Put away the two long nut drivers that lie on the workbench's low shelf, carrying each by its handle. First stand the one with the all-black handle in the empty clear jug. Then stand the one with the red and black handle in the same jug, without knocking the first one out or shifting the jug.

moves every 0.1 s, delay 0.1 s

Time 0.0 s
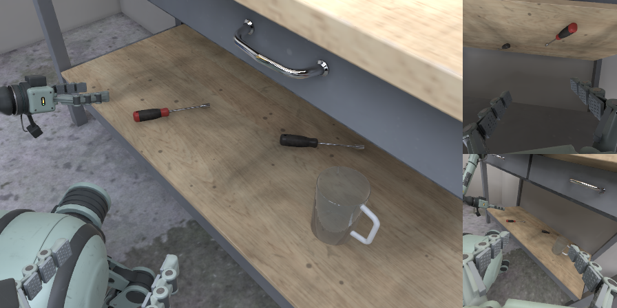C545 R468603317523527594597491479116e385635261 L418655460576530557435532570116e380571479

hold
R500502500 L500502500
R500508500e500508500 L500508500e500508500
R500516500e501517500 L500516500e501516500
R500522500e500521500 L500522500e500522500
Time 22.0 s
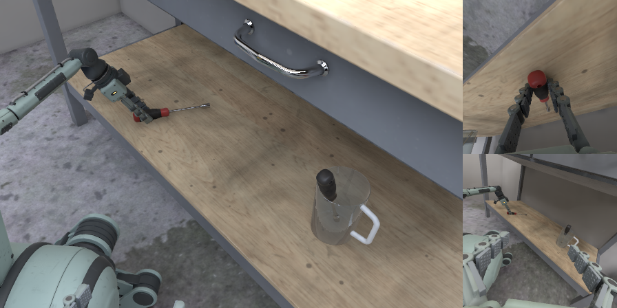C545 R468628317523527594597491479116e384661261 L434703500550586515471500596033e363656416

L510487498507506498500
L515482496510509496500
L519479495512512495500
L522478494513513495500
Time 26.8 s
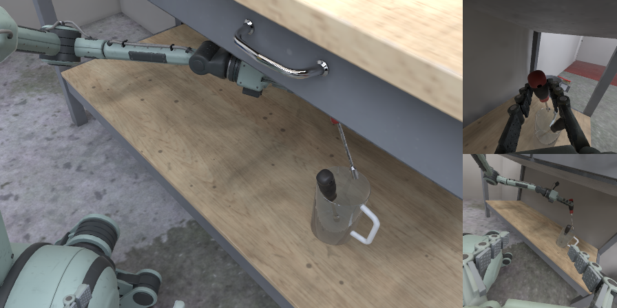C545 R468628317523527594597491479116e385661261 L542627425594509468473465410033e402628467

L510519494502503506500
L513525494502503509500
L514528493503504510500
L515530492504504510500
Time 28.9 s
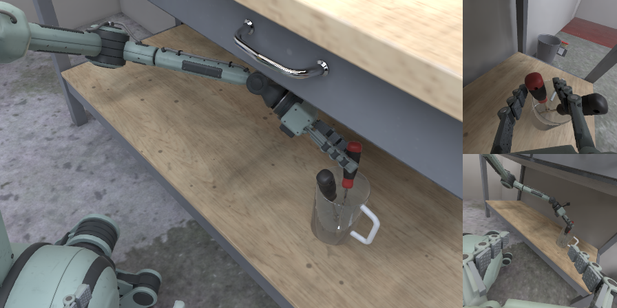C545 R468628317523527594597491479116e385661261 L560662414577548457472465411057e430625461

L475503513500500499505
L467500518498500497500
L463497519497500495516
L465493519496500492500
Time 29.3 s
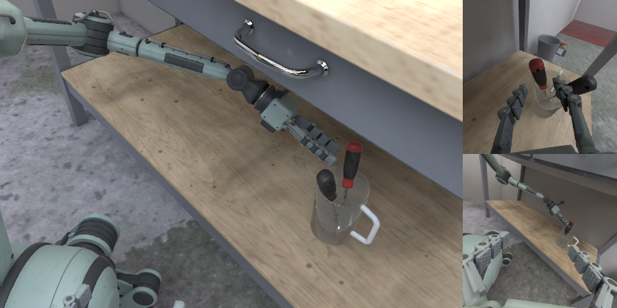C545 R468628317523527594597491479116e385661261 L548662420578545457472464411057e421622467

L469491517495501491523
L475492514495501492500
L481494512496500493500
L490496507
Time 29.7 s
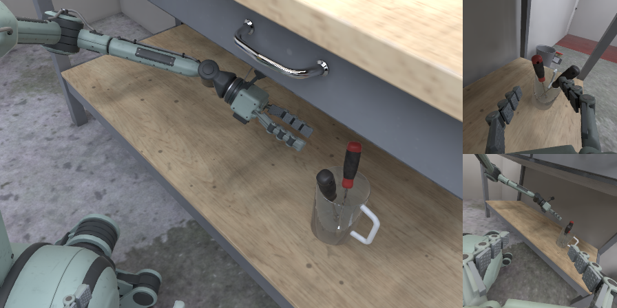C545 R468628317523527594597491479116e385661261 L534658428583531454466462414081e400625469

hold
hold
L500501500
hold
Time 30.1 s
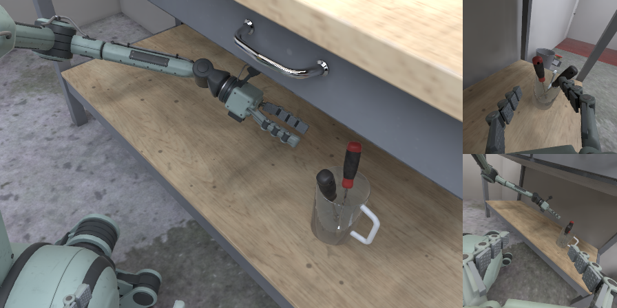C545 R468628317523527594597491479116e385661261 L533658428583530454466462414081e399626469

hold
hold
hold
hold
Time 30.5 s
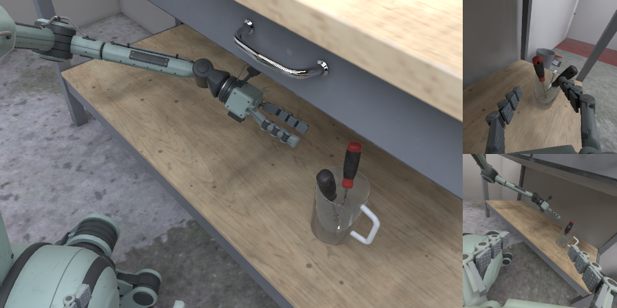C545 R468628317523527594597491479116e385661261 L533658428583530454466462414081e399626469

hold
hold
hold
hold
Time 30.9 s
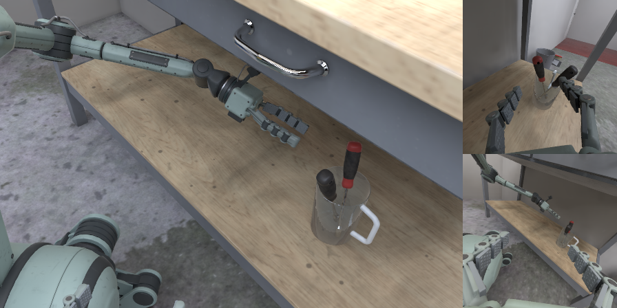C545 R468628317523527594597491479116e385661261 L533658428583530454466462414081e399626469

done
